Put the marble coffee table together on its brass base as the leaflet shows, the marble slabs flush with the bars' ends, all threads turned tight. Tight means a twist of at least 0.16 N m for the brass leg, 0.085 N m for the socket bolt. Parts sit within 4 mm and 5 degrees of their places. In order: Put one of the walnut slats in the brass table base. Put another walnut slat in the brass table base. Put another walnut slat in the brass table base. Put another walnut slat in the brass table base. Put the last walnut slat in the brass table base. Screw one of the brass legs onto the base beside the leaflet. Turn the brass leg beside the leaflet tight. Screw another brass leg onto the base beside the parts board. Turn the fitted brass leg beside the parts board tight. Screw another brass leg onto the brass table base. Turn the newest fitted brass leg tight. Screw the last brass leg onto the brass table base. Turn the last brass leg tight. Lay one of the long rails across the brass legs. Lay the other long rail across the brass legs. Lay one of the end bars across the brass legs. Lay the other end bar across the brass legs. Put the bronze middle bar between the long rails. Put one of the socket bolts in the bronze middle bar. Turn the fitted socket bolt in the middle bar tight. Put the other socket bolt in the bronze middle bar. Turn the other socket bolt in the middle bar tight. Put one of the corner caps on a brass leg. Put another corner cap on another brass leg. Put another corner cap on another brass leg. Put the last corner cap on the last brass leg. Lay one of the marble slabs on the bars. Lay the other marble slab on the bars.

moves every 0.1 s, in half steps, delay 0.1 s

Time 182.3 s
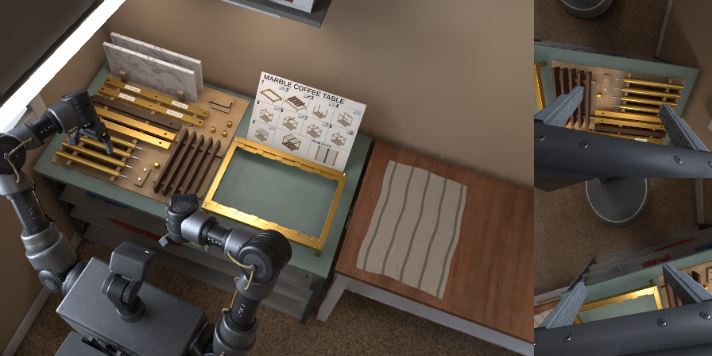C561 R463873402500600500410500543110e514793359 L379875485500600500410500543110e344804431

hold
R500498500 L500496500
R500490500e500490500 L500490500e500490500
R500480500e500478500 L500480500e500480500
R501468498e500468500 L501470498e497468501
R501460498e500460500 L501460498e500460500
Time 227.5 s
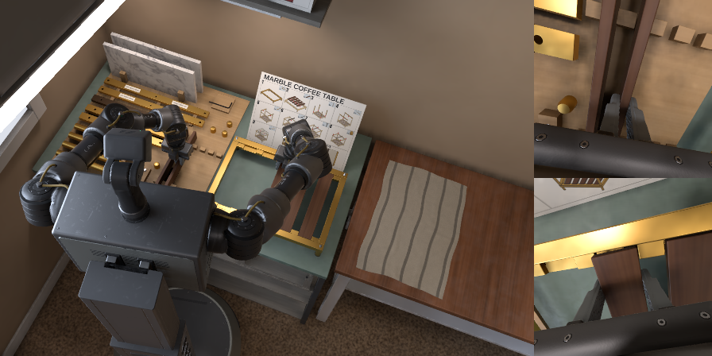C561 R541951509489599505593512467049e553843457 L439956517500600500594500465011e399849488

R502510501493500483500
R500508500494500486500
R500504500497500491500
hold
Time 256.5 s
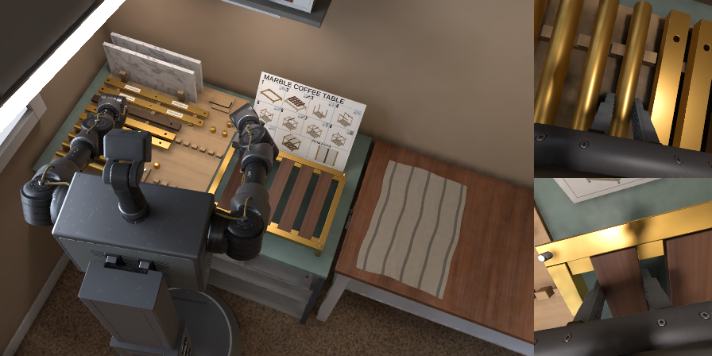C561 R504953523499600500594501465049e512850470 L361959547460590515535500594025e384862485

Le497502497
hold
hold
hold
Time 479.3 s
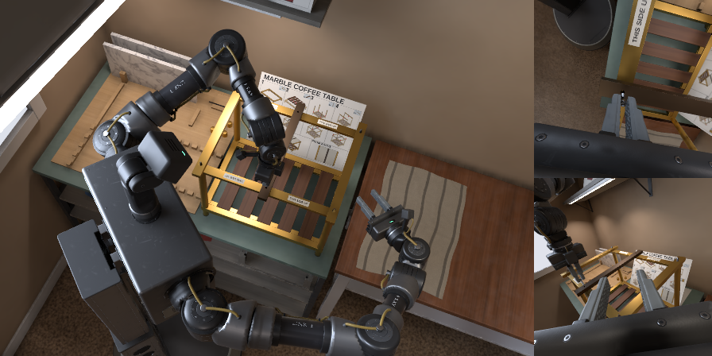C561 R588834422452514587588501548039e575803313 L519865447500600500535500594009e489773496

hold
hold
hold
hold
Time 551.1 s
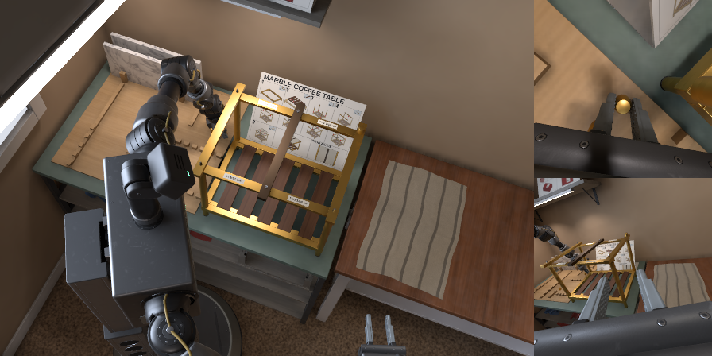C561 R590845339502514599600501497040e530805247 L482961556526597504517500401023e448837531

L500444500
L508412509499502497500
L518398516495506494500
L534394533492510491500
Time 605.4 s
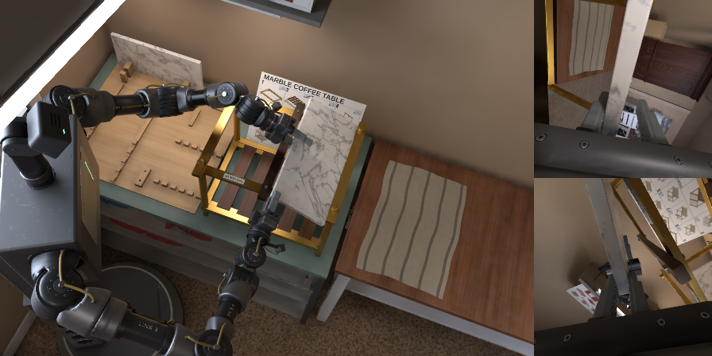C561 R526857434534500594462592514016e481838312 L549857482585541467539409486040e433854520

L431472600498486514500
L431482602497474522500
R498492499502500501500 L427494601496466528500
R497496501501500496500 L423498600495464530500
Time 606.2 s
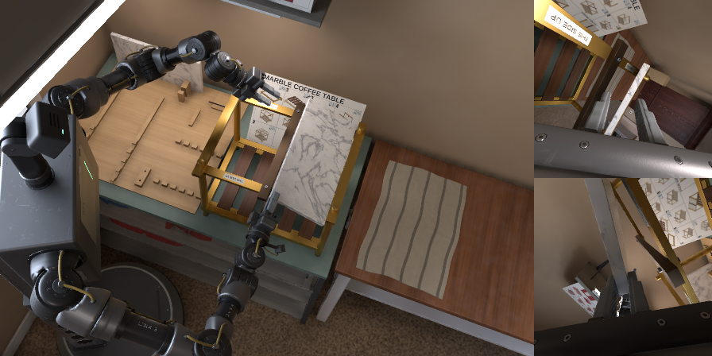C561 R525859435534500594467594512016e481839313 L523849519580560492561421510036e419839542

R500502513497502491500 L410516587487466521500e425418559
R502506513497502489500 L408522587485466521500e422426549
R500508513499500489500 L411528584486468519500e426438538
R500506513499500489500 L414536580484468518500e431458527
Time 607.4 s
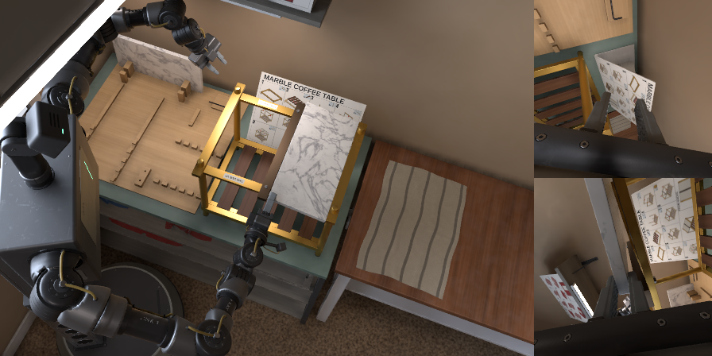C561 R525870439534501594491600503016e480845320 L476874572546588507556465575036e384816560

R501502509500500494500 L434532591476476516500
L430526591477476514500
L435520582479480512500
L443514568484484510500e539486497
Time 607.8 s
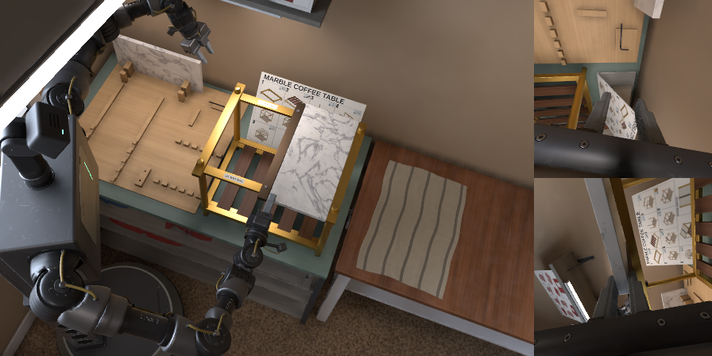C561 R525872440535501594496600501016e480845321 L464880588537593500547482586036e386815560

L451510558487486509500e554478496
L459506550489488509500e567470487
L471504533492490506500e566478489
L483502520497494503500e554484489
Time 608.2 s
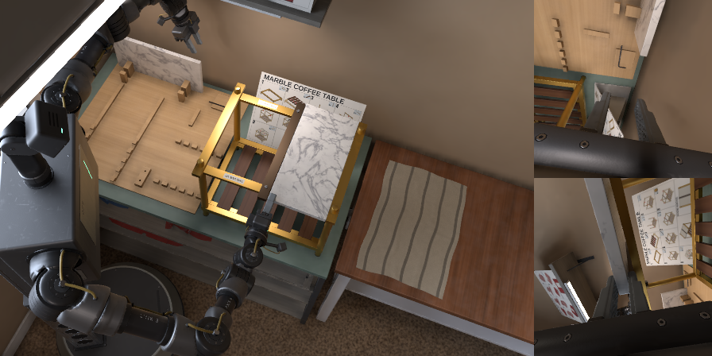C561 R525872440535501594495600501016e480845321 L454882600532595492539495592036e396812559

L486508510497496503500e550486486
L486502517497496503500e550484486
L488496524e532486491
L489494522497498503500e514484496
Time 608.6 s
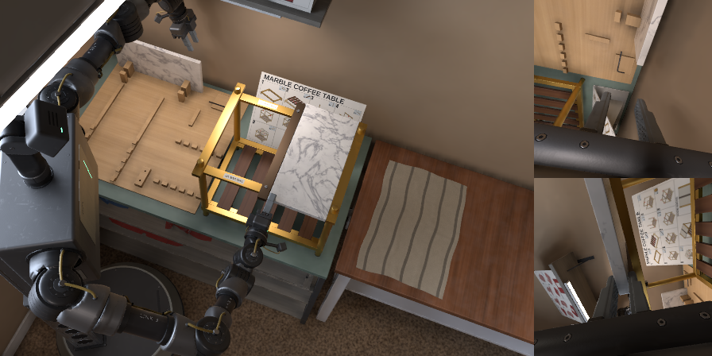C561 R525872440535501594496600501016e479845321 L451883604530595491535498594036e407808556

L488498513
L486500506497498503500
R500488506502500501500
hold
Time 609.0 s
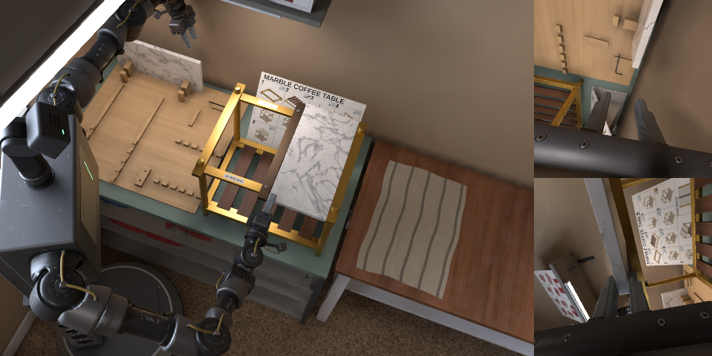C561 R525872440535501594495600501016e480845321 L450882607529595490533500594036e408806555

L498500499
hold
hold
R498496506503500499500
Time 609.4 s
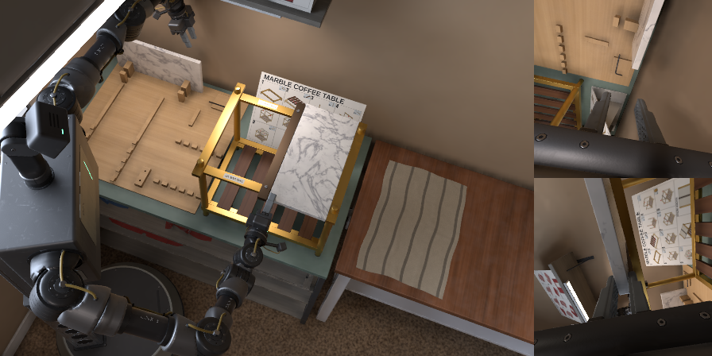C561 R525872440535501594496600501016e480845321 L450883607529595490533500594036e408806555

R495502509503500497500
R495504509503500497500
R495500509503498499500
R496498507503498499500
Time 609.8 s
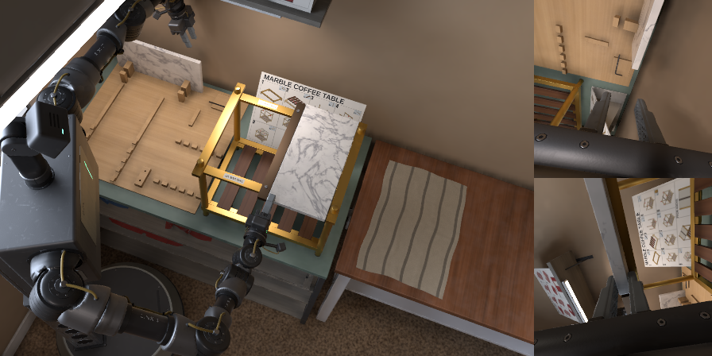C561 R524874440535500594499600500016e479847322 L449883607529595490533500594036e408806555

hold
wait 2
R496494505502498501520
hold
hold
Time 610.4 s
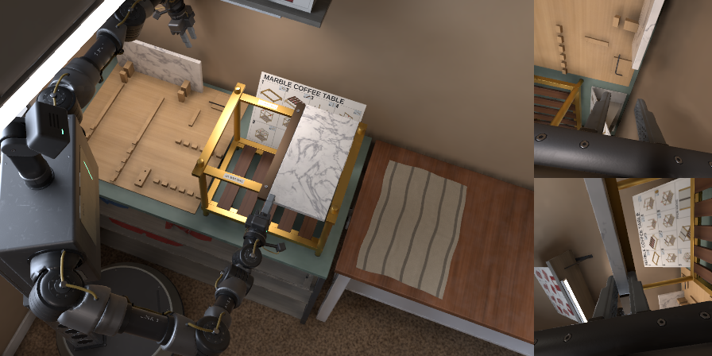C561 R524875440535500594500600500016e479847323 L449883607529595490533500594036e408807555

R496500505
hold
hold
R496502486
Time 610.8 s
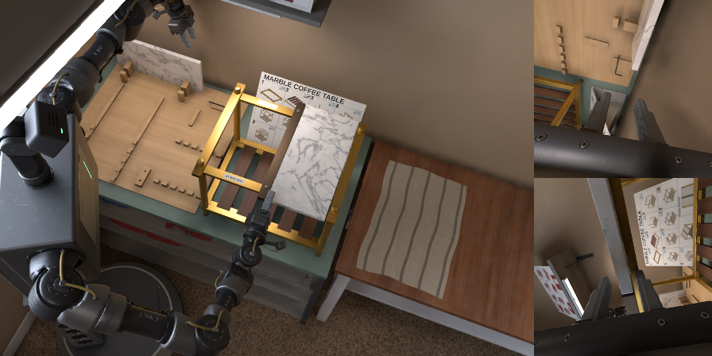C561 R524874442534499594500600501036e479847323 L449883607529595490533500594036e408806555

R488502465
R468498448501500504504e492492445
R444488443504500508500e487490433
R423478457507500513500e485494439
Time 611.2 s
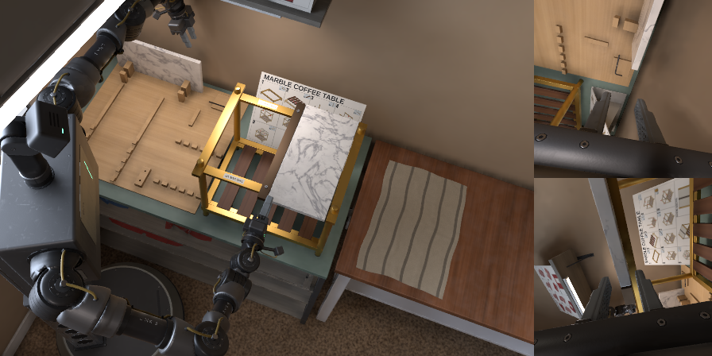C561 R521874436534500594498600501036e478847317 L449883607529595490533500594036e408807555

R409472482507500519500
R402466505508498521500
R398462512508498521500
R398462512508498521500
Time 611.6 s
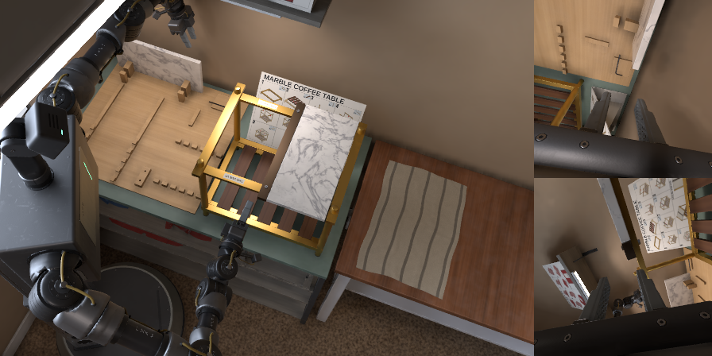C561 R504869431534499594486599506040e475847307 L449882606529595490533500594036e408807555

R396462510509500524500e487520500
R399462508509500524500
R399464508508498521500
R409468510507498519500
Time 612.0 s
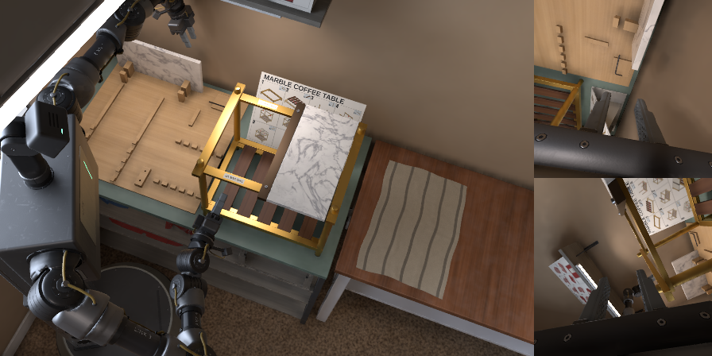C561 R483861433535500594471595511040e472851307 L449883607529595490533500594036e408806555

R426474509505500516500
R450482505505500512500
R477490501
hold
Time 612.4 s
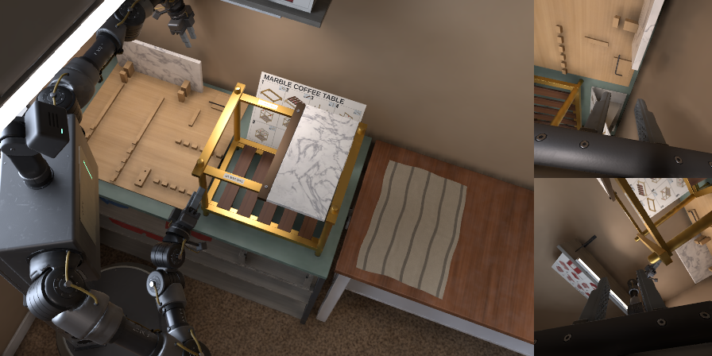C561 R467856435534500594459590515040e468859310 L449883607529595490533500594036e408806555

hold
hold
R500500500
hold
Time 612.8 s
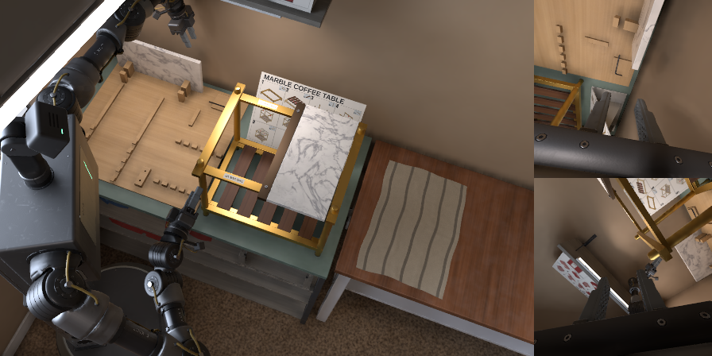C561 R467856434534500594459590515040e467859310 L449883607529595490533500594036e408806555

R502502501
R504504501
R506504502
hold
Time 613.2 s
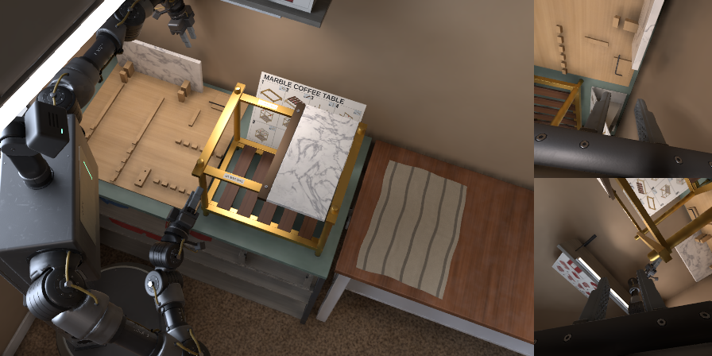C561 R467856435534500594459590515040e468859310 L449883607529595490533500594036e408806555

R502500501
hold
R500500500
hold
R500504500 L500504500
R500516500e506510502 L500514500e503516499
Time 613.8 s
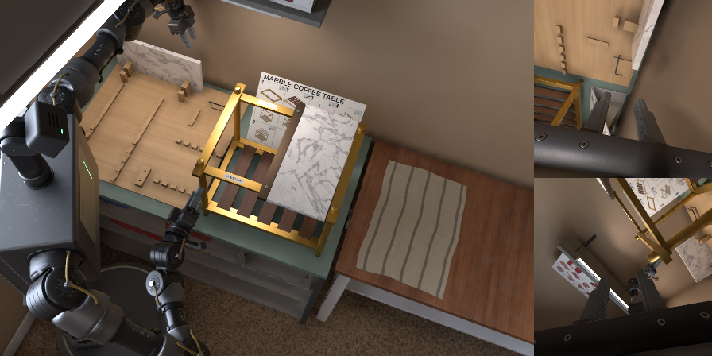C561 R468856435534500594460590515040e468859311 L449883607529595490533500594036e408806555

R500532500e506528502 L500530500e502532501
R500546500e502544501 L500548500e500546500
R500556500e494550498 L502556501e500552500
R500552500e496548499 L500552500e500548500
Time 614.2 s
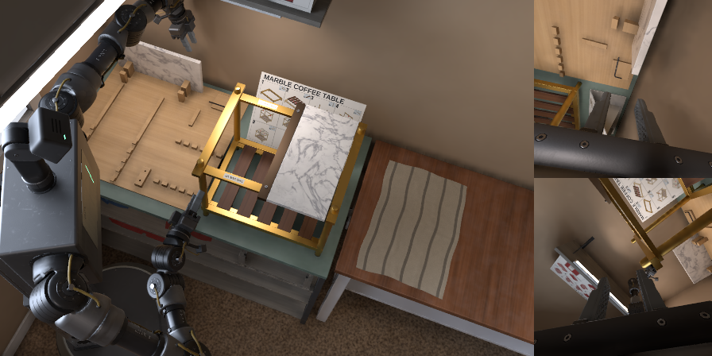C561 R468865435534500594459590515040e468867311 L449892607529595490533500594036e408815555

R498546499e498544499 L501544498e500544500
R498538499e500540500 L499538497e500540500
R499538497e503538499 L498536499e500538500
R501536498e503540499 L500538500e500538500
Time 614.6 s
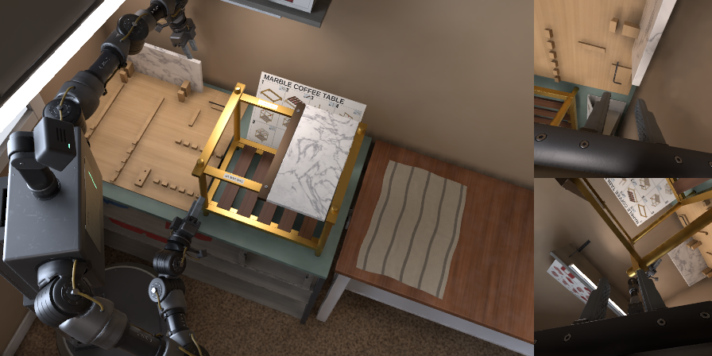C561 R468873435534500594460590515040e467873311 L449899607529595490533500594036e408822555

R500538500e503540499 L500538500e500540500
R500528500e506536502 L500528500e500534500
L500512500
hold
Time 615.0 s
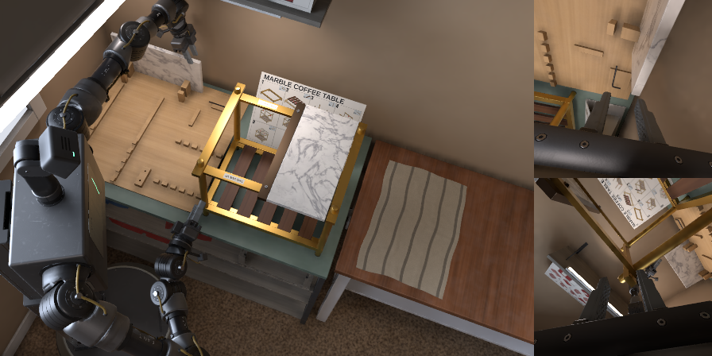C561 R468880435534500594459590515040e468882311 L449906607529595490533500594036e408830555

R500498500
hold
hold
L501504503
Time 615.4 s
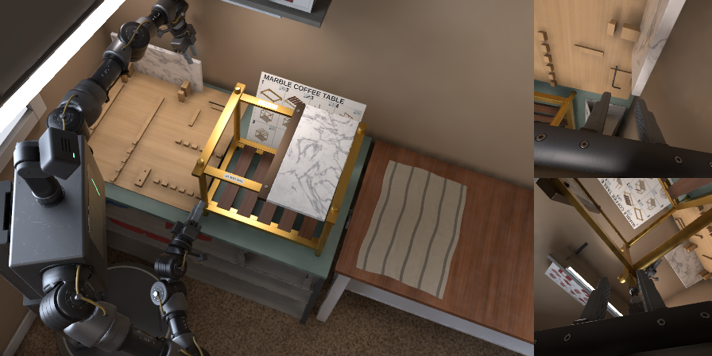C561 R468879435534500594460590515040e468882311 L449906607529595490533500594036e408830555

L502514515
L504526526500502500500
L506542529501504503500
L504558526
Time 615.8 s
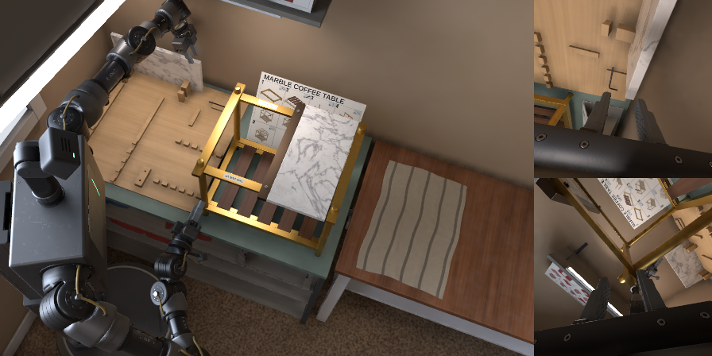C561 R468880435534500594459590515040e468882311 L450911611528595490535500594036e412835553

L501570517
L499576510500500500500
L499566504
L500554500
